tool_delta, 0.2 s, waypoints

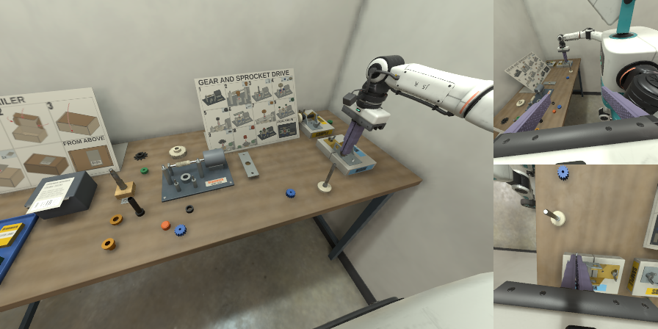R 347 400 499, -1 100 -1, -24 0 97, 3. L -313 115 -20, 76 45 46, 51 2 -86, 128. Base. Head -17 43. Camera 1360, 0 69 73, 100 0 0

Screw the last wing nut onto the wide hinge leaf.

R448495507500499504497 L500500501 B500500500
